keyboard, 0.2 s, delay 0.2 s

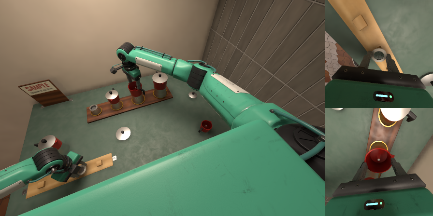R -172 548 562, 0 100 0, -73 0 68, 72. L -408 687 101, 0 100 1, 34 -1 94, 45. Base. Camera 719, 0 82 57, 100 0 0

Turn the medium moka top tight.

R> f7 e2 L> r10 w3 x9
